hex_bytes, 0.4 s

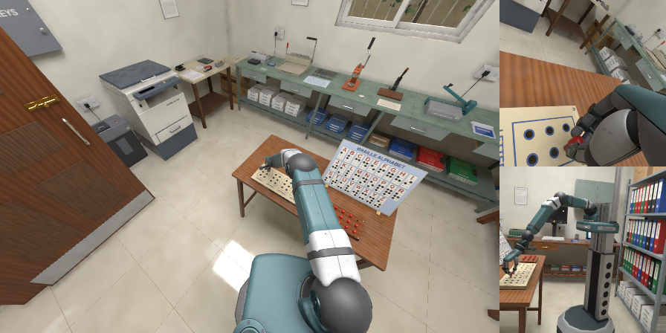R 124 886 702, 0 100 0, -8 0 100, 7, tips 15 35 124, 21 58 125, 4 57 125. Base. Camera 962, 0 78 63, 100 0 0

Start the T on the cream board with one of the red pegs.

83E7C082C8008017F1FFF800800800800800800800800800800800800
